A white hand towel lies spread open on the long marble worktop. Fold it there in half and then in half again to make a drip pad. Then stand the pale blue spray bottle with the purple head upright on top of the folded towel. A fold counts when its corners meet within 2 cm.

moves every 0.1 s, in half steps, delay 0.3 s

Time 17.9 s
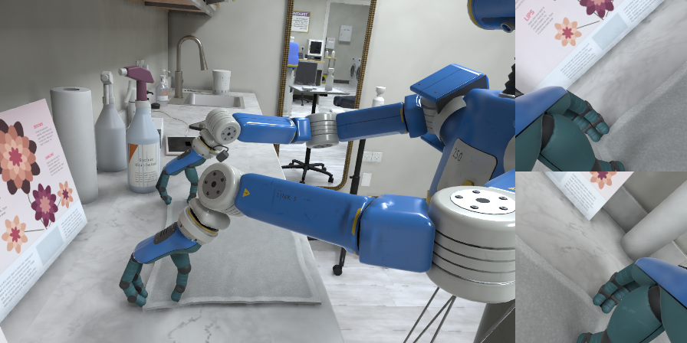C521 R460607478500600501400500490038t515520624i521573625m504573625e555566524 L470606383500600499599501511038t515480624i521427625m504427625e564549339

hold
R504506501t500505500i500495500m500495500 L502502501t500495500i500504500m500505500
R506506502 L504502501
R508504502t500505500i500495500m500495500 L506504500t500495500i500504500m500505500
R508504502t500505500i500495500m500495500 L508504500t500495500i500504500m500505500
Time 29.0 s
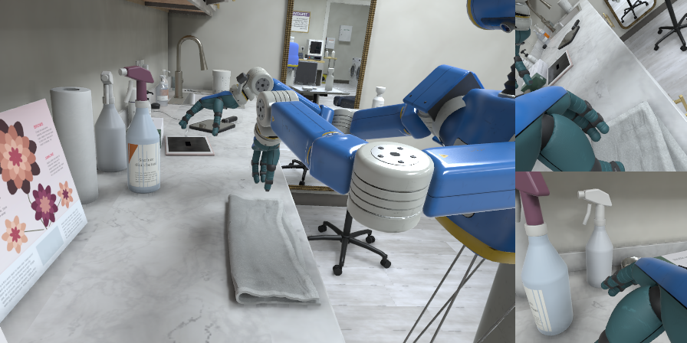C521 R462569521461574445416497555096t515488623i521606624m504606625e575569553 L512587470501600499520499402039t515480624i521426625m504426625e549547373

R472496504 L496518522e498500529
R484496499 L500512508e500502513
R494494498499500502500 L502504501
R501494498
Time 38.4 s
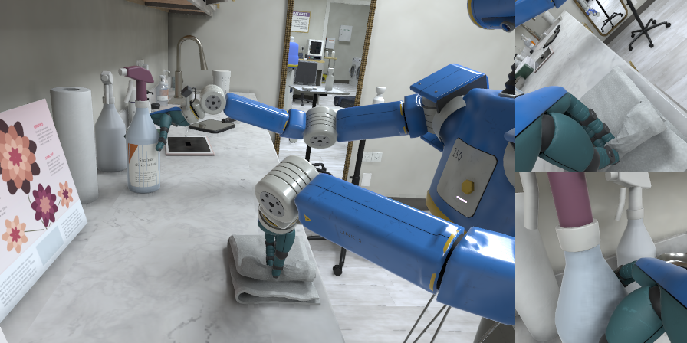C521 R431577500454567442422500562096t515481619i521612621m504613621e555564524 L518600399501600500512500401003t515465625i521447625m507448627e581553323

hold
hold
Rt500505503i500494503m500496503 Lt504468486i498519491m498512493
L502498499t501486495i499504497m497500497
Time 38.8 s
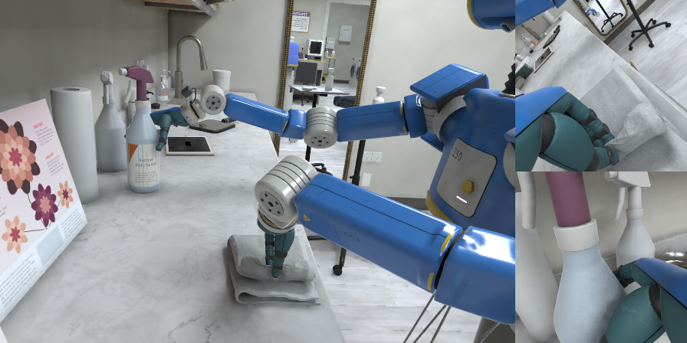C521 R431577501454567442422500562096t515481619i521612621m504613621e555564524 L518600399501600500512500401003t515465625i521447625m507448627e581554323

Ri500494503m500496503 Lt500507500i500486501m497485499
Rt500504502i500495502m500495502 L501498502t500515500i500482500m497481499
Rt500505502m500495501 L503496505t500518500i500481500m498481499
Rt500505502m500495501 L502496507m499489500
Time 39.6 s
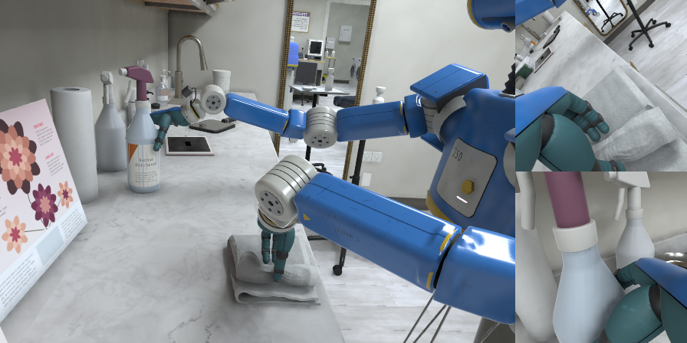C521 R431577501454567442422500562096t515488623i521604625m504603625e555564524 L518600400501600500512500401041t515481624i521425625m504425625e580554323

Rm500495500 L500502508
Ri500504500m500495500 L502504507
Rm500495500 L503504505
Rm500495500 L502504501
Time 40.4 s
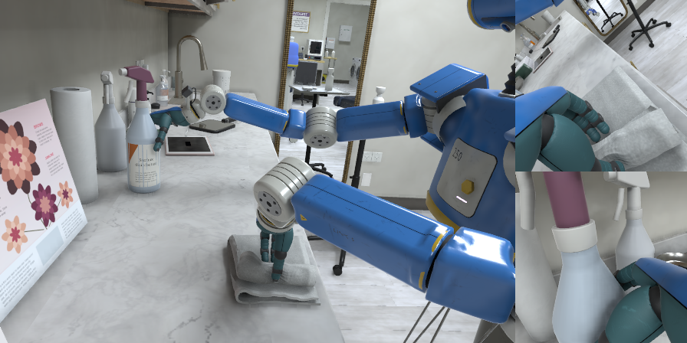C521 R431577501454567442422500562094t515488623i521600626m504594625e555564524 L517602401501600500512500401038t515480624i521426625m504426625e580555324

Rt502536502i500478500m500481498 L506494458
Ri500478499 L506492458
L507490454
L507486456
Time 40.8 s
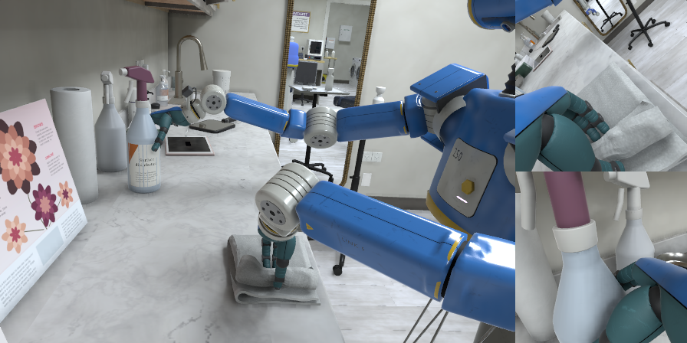C521 R431577501454567442422500562083t514495625i520593627m504593625e555564524 L518602395500600500512500401038t515480624i521426625m504426625e583554322

L507484456
L506484458
L504484459
L505486462
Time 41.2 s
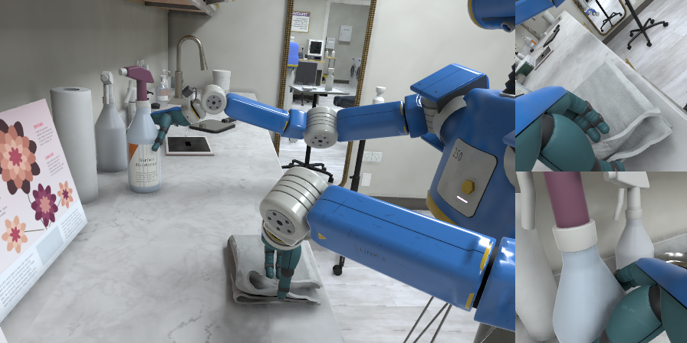C521 R431577501454567442422500562082t515495625i521592626m504593625e555564524 L519600386501600500512500401038t515480624i521426625m504426625e588552318

R500498500 L506482466
L505472468e513480491
L505458468e513472491
Rt501534502 L503444468
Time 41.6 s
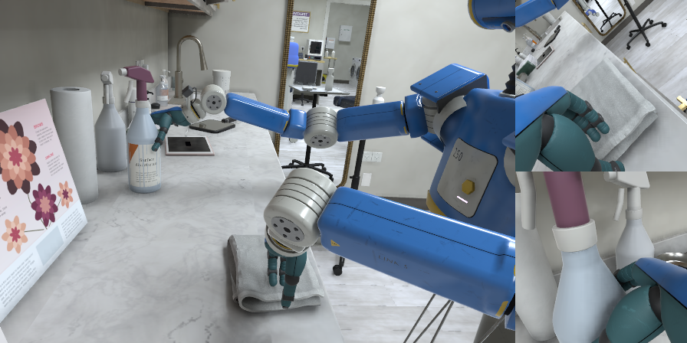C521 R431577501454567442422500562082t515495625i521592626m504593625e555564524 L520597378500600500512500401038t515480624i521426625m504426625e592550316

L504436466
L505432462
L507436462
L506444466
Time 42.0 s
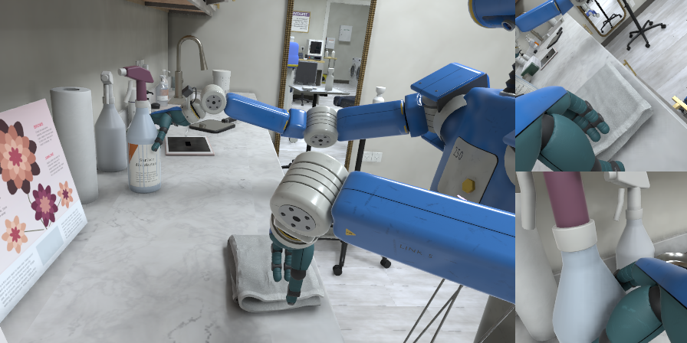C521 R431577501454567442422500562082t515495625i521592626m504593625e555563524 L521588371500600500512500401038t515480624i521426625m504426625e595544314

L503460476
L503474484
L502488492
hold
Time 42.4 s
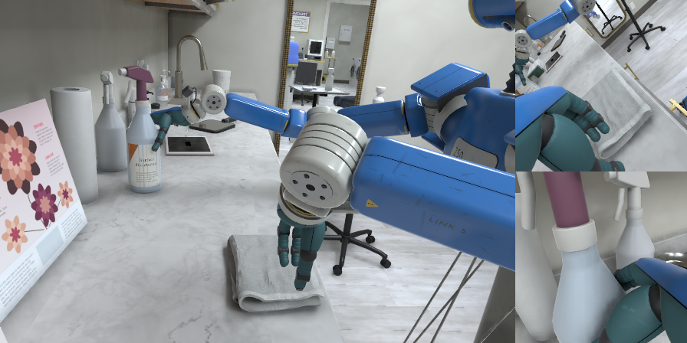C521 R431577501454567442422500562082t515495625i521592626m504593625e555563524 L522578365500600500512500401038t515480624i521426625m504426625e597540313

hold
hold
Rt500534502
hold
L499498502
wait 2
L501498502
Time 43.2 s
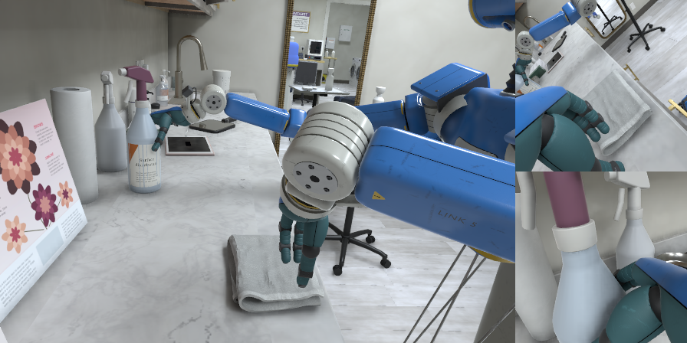C521 R431577501454567442422500562082t515495625i521592626m504593625e555563524 L522576363501600500512500401038t515480624i521426625m504426625e597539313

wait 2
R505492497
R509484492500498500500
R518466482500496500500t501533502m501481498
R529446471500494500500
R547422455499492502500e506494523
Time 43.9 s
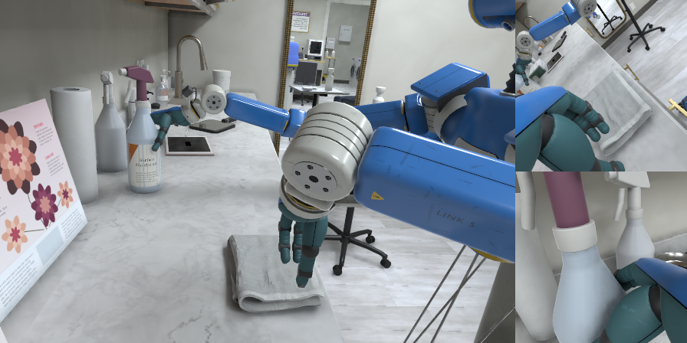C521 R432577501454567442422500562082t514495625i521592626m504593625e555563524 L522576363501600500512500401038t515480624i521426625m504426625e597539313

R563402448499492504500t505531502i499478500 Le498500501
R576416435499492502500
R579438430499494502500
R579468423500494500500t506531502
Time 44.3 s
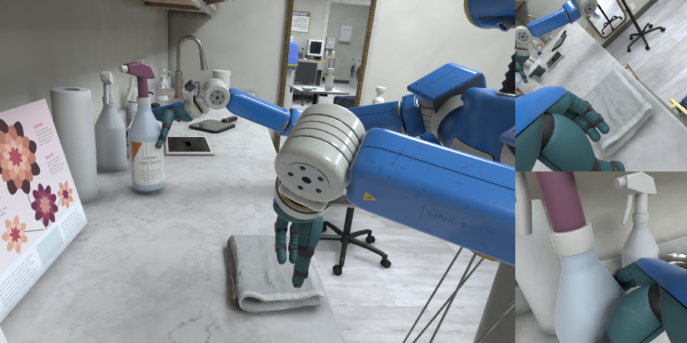C521 R437570494457567440419501559082t511496625i521593626m503594625e557564529 L521576364501600500512500401038t515480624i521426625m504426625e597539313

R580480419500492500500
R580486419500492500500
R584488421499492502500
R584486421499492502500
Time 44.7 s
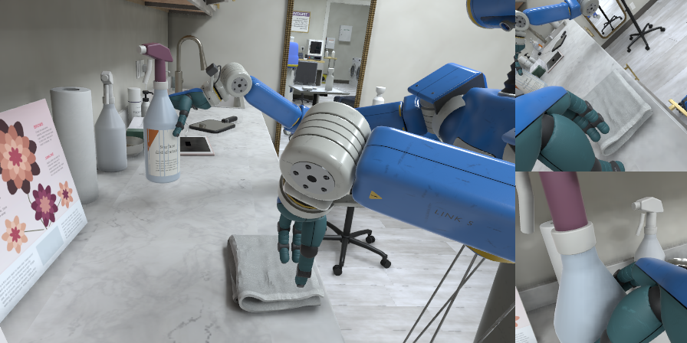C521 R450561482458567439417500557082t512496625i520593626m503593625e558566531 L521576363501600500512500401038t515480624i521426625m504426625e597538313

R584486421500492500500
R582488422500494500500
R582490422498494499500e496514478
R582490422498492499500e495512475
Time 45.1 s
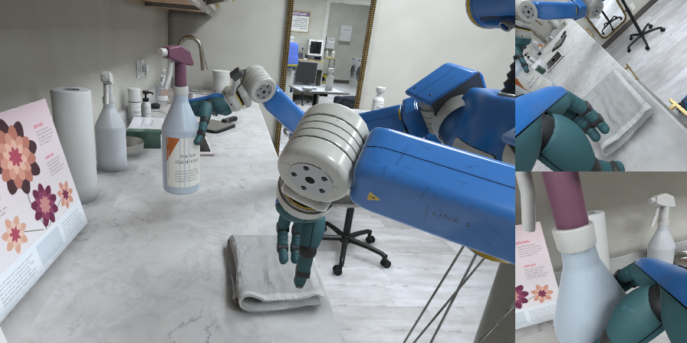C521 R467561463461567437414500552082t513496625i520593626m503593625e561573529 L521576363501600500512500401038t515480624i521426625m504426625e597538313

R582488422500492500500e492508471
R583488423500492500500e490508464
R583490423500494500500e489508459 L506496502
R583490423500494500500e488506455
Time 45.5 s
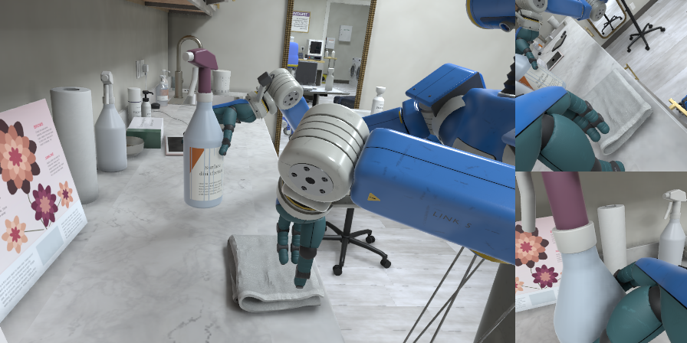C521 R482561447465567435412500548082t513496625i520593626m503593625e560576524 L521576363501600500512500401038t515480624i521426625m504426625e597539313

R581490424500494500500e489502453
R581490424500494500500e488502449
R580492426500494500500e490502443
R572502434e494508448
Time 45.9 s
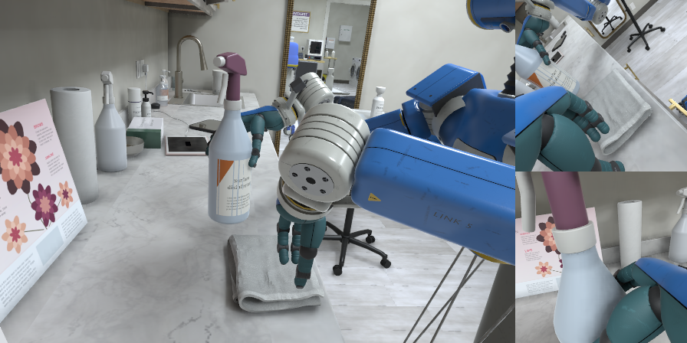C521 R497561431467567434410500544082t513496625i520593626m503593625e558578515 L521576363501600500512500401038t515480624i521426625m504426625e597539313

R563514443t505530502i500477500e499508454
R544530463e508518473
R532538478e512524489
R519540493e514524502
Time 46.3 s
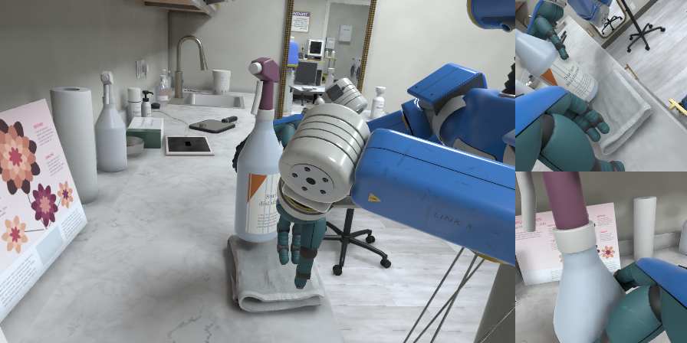C521 R511562416469567433409500542082t514496625i520593626m503593625e557579505 L521576363501600500512500401038t515480624i521426625m504426625e597539313

R510530501e511518505
R507516504e508510507
R505508506e505506504
Re501502502
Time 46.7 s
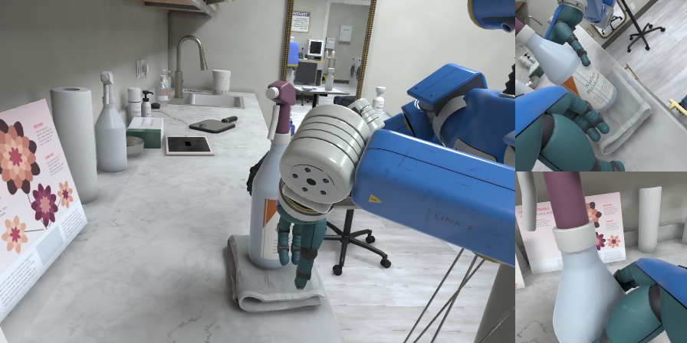C521 R516571411469567433409500542082t515496625i520592626m503593625e559583503 L521576363501600500512500401038t515480624i521426625m504426625e597539313

Rt502530502m501482498
hold
hold
R503500503
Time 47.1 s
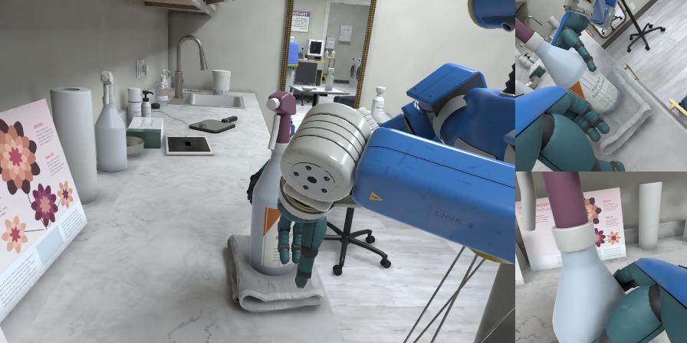C521 R517574411469567433409500542082t516496625i520592626m503593625e560585505 L522576363501600500512500401038t515480624i521426625m504426625e597539313

hold
R504500501
R504500501t500530502
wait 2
R503492503500500500500
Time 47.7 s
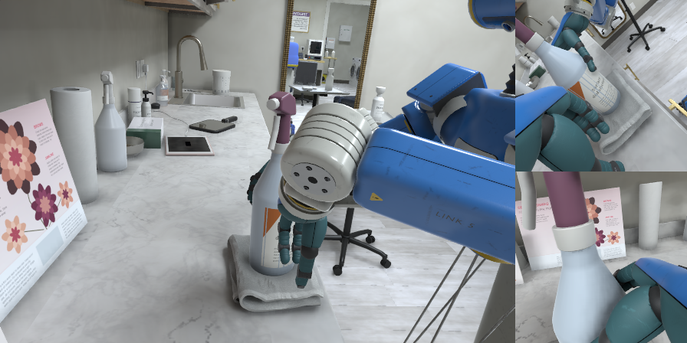C521 R517574411469567433409500542082t516496625i521592626m503593625e560585505 L522576363501600500512500401038t515480624i521426625m504426625e597539313

hold
hold
hold
R502500501t500526502i499480500m501483498
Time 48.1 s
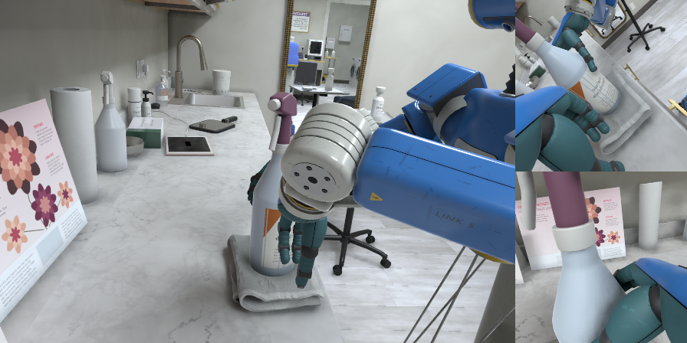C521 R517574411469567433409500541082t515496625i521592626m503593625e560585505 L522576363501600500512500401038t515480624i521426625m504426625e597539313

Rt500512502i500491501m501492500
Rt500499500i500501500m500501500
Rt500498500i500503500m500503500
R501498502t500497499i500504500m500504500
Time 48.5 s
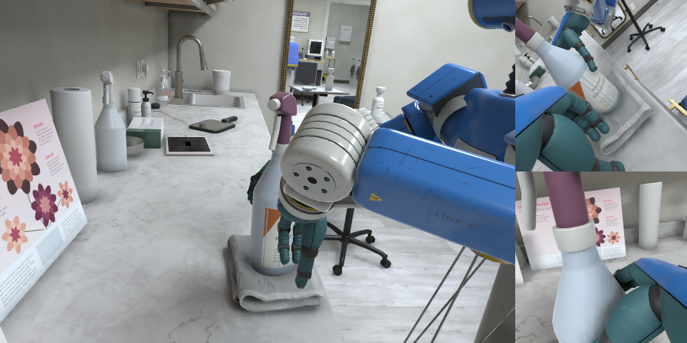C521 R517574411469567433409500541082t515495625i520592626m503593625e560585504 L522576363501600500512500401038t515480624i521426625m504426625e597539313

Rt500492497i500514497m500517498
Rt498483491i500519493m500520495
Rt500486493i500515494m500515496
Rt500496497i500506496m501505497
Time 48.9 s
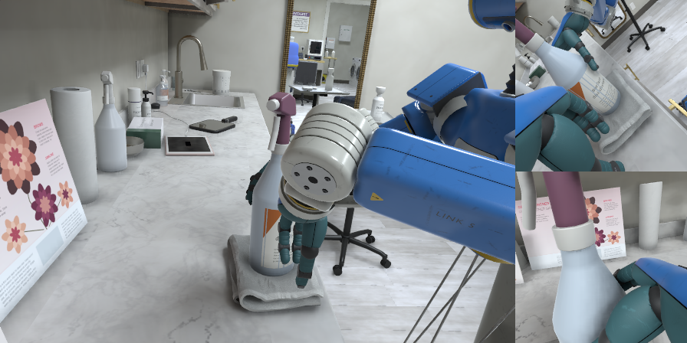C521 R517574411469567433409500541091t515491624i521598626m504597626e560585504 L522576363501600500512500401038t515480624i521426625m504426625e597539313

Rt501503501i500500499
Rt498503502i500499500
Rt497502501
Rt501500500
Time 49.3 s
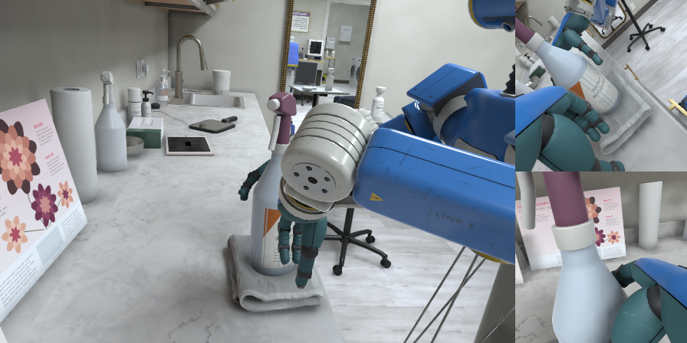C521 R517574411469567433409500541096t515478617i521613620m504614621e560585505 L522576363501600500512500401038t515480624i521426625m504426625e597539313

Rt502500500
hold
R504498507
R509502513
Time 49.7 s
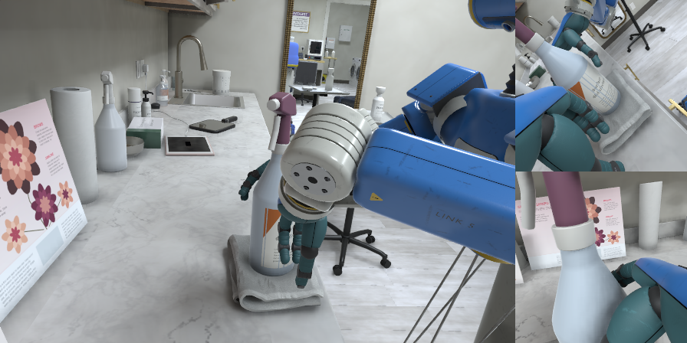C521 R517574411469567433409500542096t515481619i521613620m504613621e560585505 L522576363501600500512500401038t515480624i521426625m504426625e597539313

R515502527
R521498542
R527488558
R532482568e514504552
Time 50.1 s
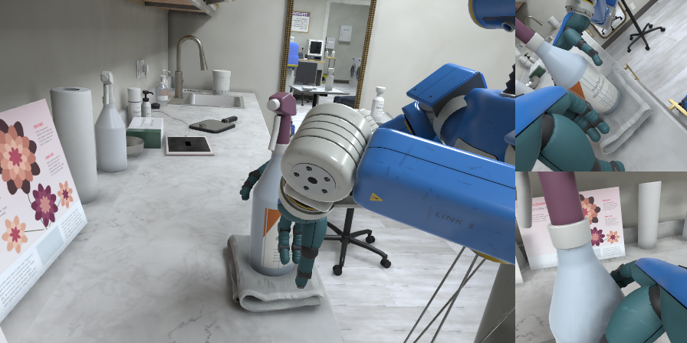C521 R518575413469567433409500542096t515481619i521613620m504613621e561586507 L522576363501600500512500401038t515480624i521426625m504426625e597539313

R533474570e512498551
R532466568e509494547
R527464558e506492535
R520466544e501490523
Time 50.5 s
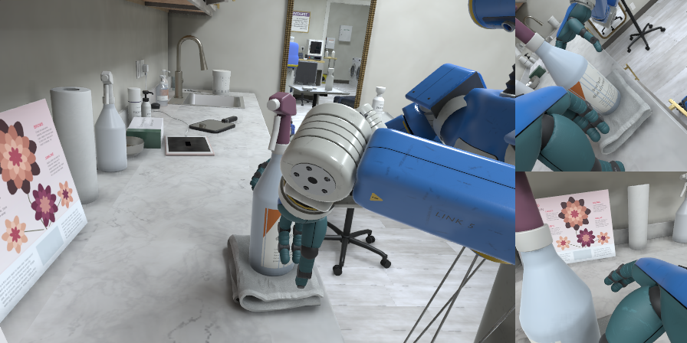C521 R523572425469567433409500542096t515481619i521613620m504613621e564587516 L522576363501600500512500401038t515480624i521426625m504426625e597539313

R514472529e499492512
R509480517e496494505
R505488510e497496503
Re499498502
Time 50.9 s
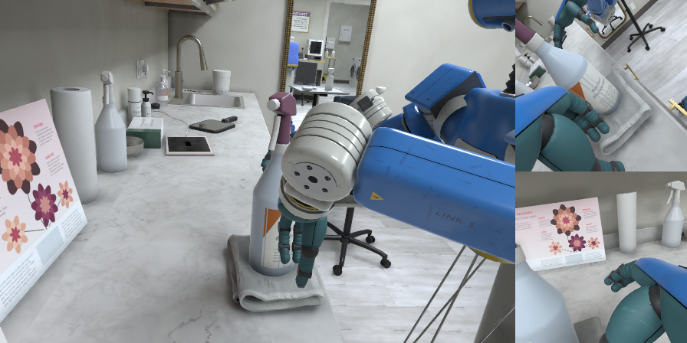C521 R527566434469567433409500541096t515481619i521613620m504613621e565586522 L522576363501600500512500401038t515480624i521426625m504426625e597539313

hold
hold
hold
hold
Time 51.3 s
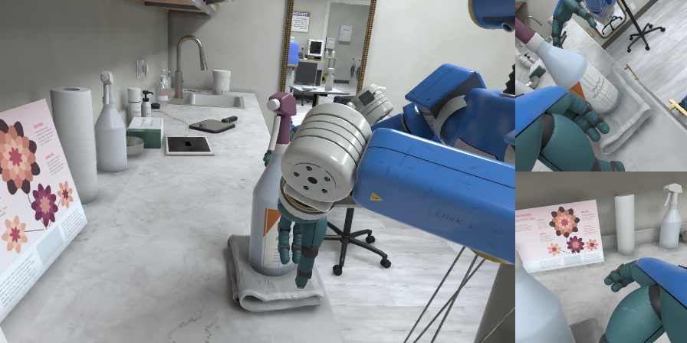C521 R528565435469567433409500541096t515481619i521613620m504613621e565585522 L522576363501600500512500401038t515480624i521426625m504426625e597539313

hold
hold
hold
hold
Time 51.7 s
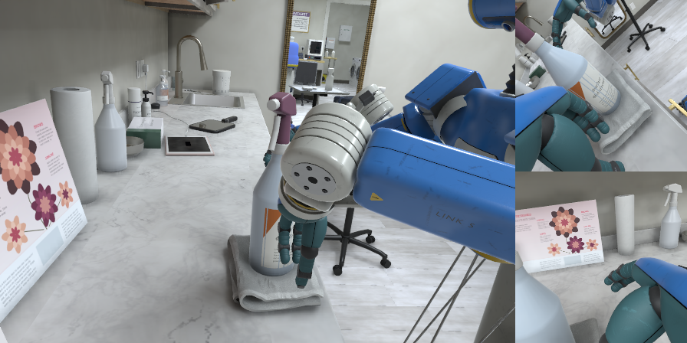C521 R528565435469567433409500541096t515481619i521613620m504613621e565585522 L522576363501600500512500401038t515480624i521426625m504426625e597539313

hold
hold
hold
hold
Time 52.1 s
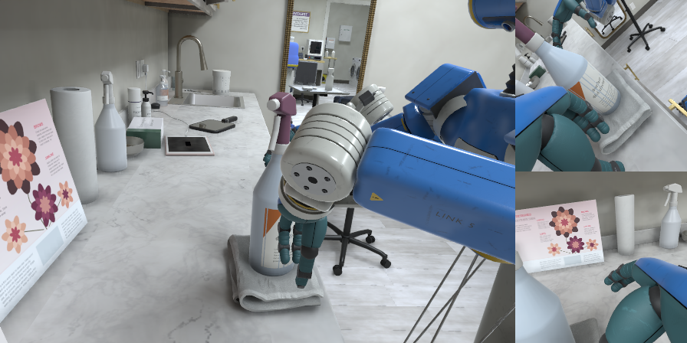C521 R528565435469567433409500541096t515481619i521613620m504613621e565585522 L522576363501600500512500401038t515480624i521426625m504426625e597539313

done
